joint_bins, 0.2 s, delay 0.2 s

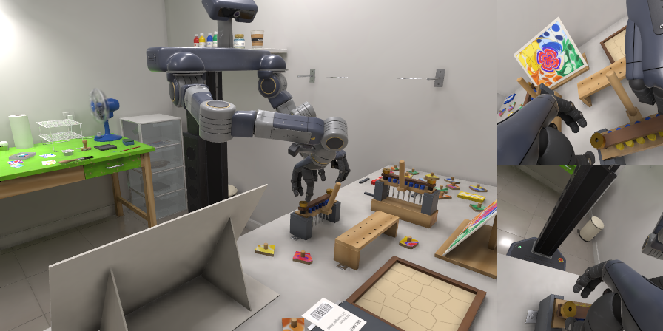R joints 16 79 -91 55 114 -100 -117, 469 -76 135, 0 0 -100, -92 39 0, 36, tips 15 21 124, 24 72 125, 6 72 125, -10 40 66, -21 39 60. L joints 22 34 -63 111 0 -102 55, 467 80 147, 3 -2 -100, -98 -21 -3, 35, tips 15 -22 124, 23 -72 125, 6 -72 125, -10 -40 66, -21 -39 60. Torso joints 613. Base. Camera 1007 -827 509, -69 66 -29, 70 72 -1

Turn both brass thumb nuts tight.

128 128 128 128 128 128 128 96 128 128 128 128 128 128 128 128 128 128 128 128 128 128 128 123 128 128 121 126 130 133 96 128 128 128 128 128 128 128 128 128 128 128 128 128 128 128 128 128 128 128
